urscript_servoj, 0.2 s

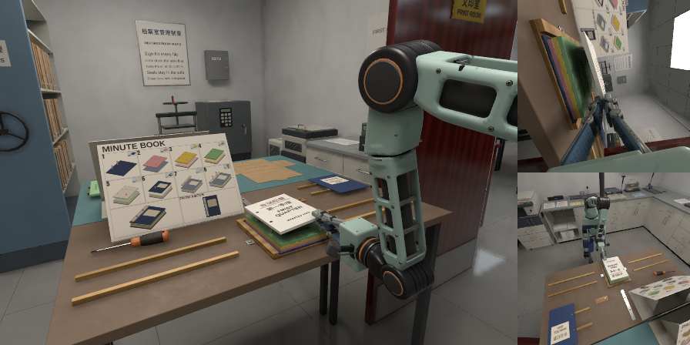R joints -24 69 -10 118 9 -96 94, 634 140 79, 98 21 1, -3 10 99, 7. Torso joints 403. Base. Camera -51 425 411, 95 -17 -27, -19 -98 -3
servoj([-0.4256, 1.2072, -0.1714, 2.0664, 0.1568, -1.6777, 1.6479])
rq_move(242)
set_torso([0.403])
set_base([0.000, 0.000, 0.0000])

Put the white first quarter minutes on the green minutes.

servoj([-0.4247, 1.2210, -0.1635, 2.0562, 0.1701, -1.6921, 1.6460])
rq_move(254)
